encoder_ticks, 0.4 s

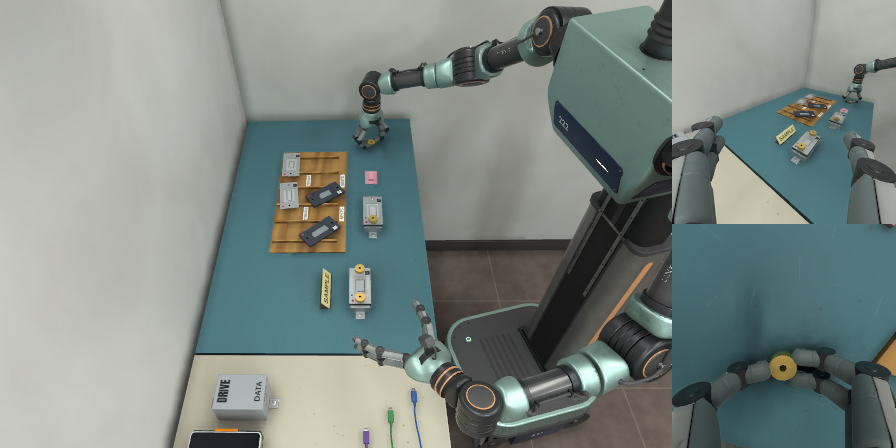R joints 10 48 47 51 -71 -47, 374 -651 3, 0 0 -100, 97 24 0, 17, tips 0 -20 129, 12 16 131, -12 13 130. L joints 13 20 79 97 -72 7, 573 163 225, 37 -91 -19, -93 -38 0, 126, tips 0 75 145, 12 -74 147, -12 -74 147. Torso joints 818. Base. Camera 757 625 1095, -12 -65 -75, -97 23 -4
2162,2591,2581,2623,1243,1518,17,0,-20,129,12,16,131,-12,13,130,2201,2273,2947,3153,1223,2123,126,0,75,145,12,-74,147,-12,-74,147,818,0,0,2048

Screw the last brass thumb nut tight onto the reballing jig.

2098,2630,2684,2660,1229,1555,2,0,-14,127,12,10,129,-12,9,129,2200,2274,2948,3154,1223,2123,126,0,75,145,12,-74,147,-12,-74,147,818,0,0,2048
